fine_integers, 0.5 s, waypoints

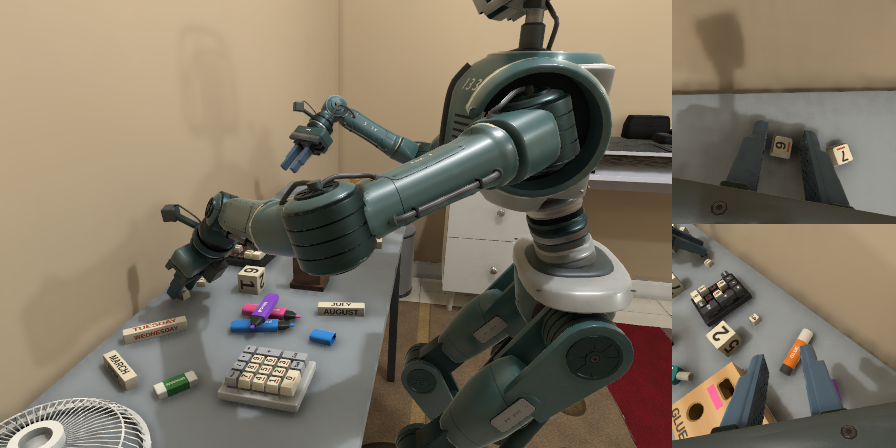R 535 -265 150, 43 63 -64, 82 -57 0, 29. L 614 182 23, 60 -17 -78, -27 -96 0, 29. Base. Camera 183 864 426, 19 -92 -35, -98 -20 0
53535,-26511,15049,-22451,-11785,-10451,2900,61377,18241,2263,28569,-3887,9965,2900,0,0,0

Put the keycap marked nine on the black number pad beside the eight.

53530,-26506,15047,-22450,-11784,-10451,2900,61326,18179,2348,28565,-3880,9975,1153,-4,0,0
